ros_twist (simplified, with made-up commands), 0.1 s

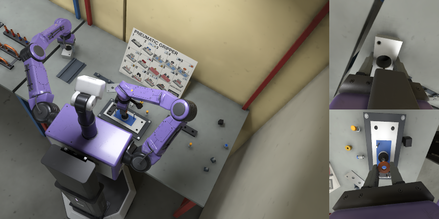R 321 -25 124, 0 0 -100, -99 -12 0, 33. L 584 498 27, 0 0 -100, 30 -96 0, 56. Base. Camera -320 -342 1547, 46 8 -88, 40 -91 13

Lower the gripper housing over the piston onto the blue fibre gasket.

right_twist: {linear: {x: -0.001, y: -0.002, z: -0.033}, angular: {x: 0.00, y: 0.00, z: 0.00}}
right_gripper: {position: 0.027}
left_twist: {linear: {x: 0.000, y: 0.000, z: 0.035}, angular: {x: -0.01, y: 0.00, z: -0.02}}
left_gripper: {position: 0.045}
cmd_vel: {linear: {x: 0.000, y: 0.000}, angular: {z: 0.00}}
